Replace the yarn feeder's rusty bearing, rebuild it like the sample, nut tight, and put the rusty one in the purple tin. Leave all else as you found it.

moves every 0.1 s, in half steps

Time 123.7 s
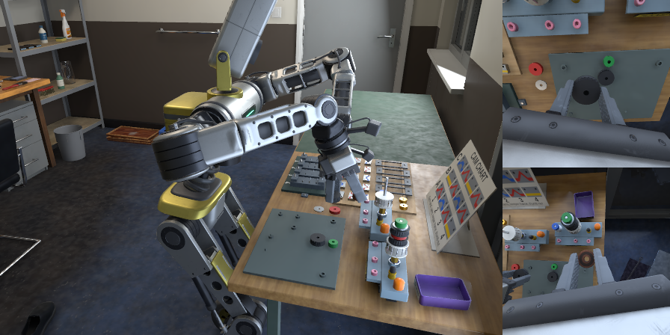C525 R558606439547588498495500400025e469565405 L556642499500600499447499415041e567560565

L583432510e499478533
L582434511
L583436510
L584442512
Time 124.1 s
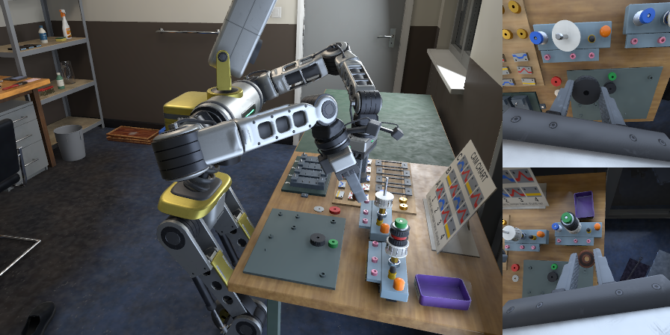C525 R558606439547588498495500400025e469565405 L576626501500600499447499415041e567557572

L589458511
L586480510
L571502508502500499500
L548516506
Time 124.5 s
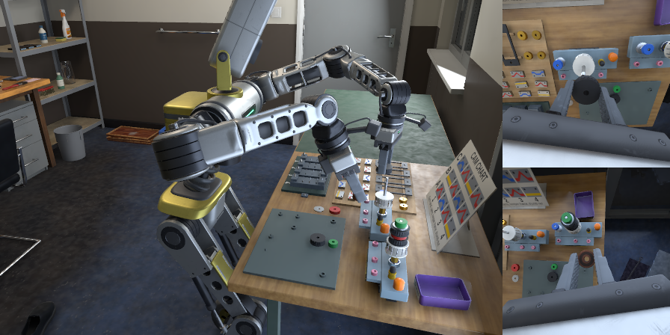C525 R558606439547588498495500400025e469565405 L592622503500600500447500415041e568559571

L524524501
L508526502
L503516501
L500506500
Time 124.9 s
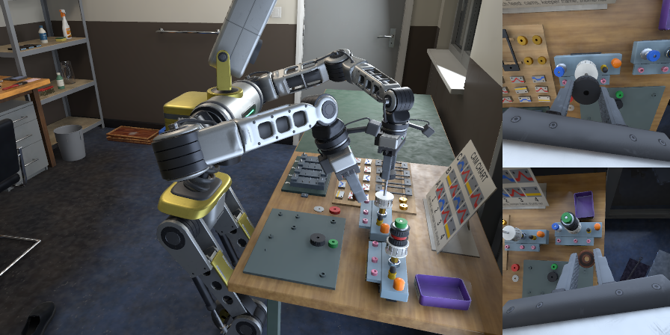C525 R558606439547588498495500400025e469565405 L595626504500600500447500415041e569562571

hold
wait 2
L500504500
L500508500
L500510500
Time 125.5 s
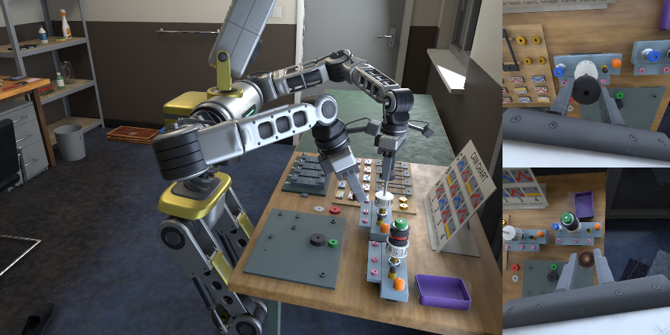C525 R558606439547588498495500400025e469565405 L594627504500600500448500415041e569562570

L500510500
L499510498
L498510497
L497510495
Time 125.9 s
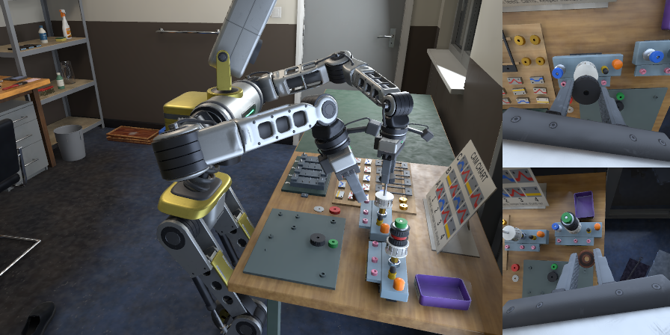C525 R558606439547588498495500400025e469565405 L594630504500600500448500415041e569563570

L496508493
L496510493
L496510493
L498508497
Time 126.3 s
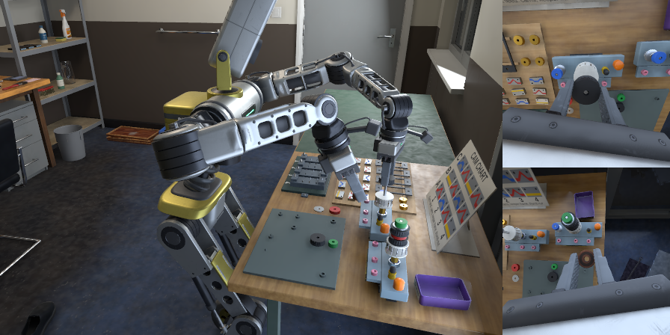C525 R558606439547588498495500400025e469565405 L594631504501600501448501415041e569564570

L501510502
L503510505
L505510509
L506510510
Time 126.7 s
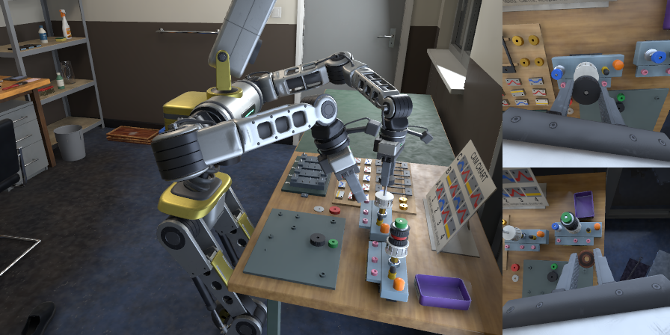C525 R558606439547588498495500400025e469565405 L594632504500600500447500415040e570565571

L505504509500500500490
L503502505
L501502502
L500502500
